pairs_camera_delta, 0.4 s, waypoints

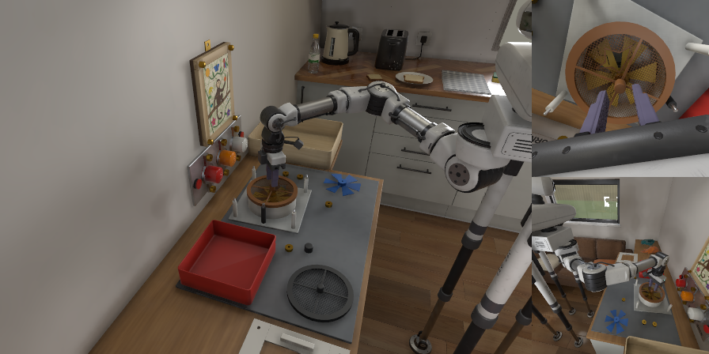R 21 8 1179, 0 82 57, 34 54 -77, 34. Base. Camera 798, 0 -82 -57

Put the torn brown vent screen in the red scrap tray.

position x=+1 y=+21 z=+15 rotation rx=-0.3 ry=+0.2 rz=-0.4 | base forward=+0 left=+0 turn_left=+0.0
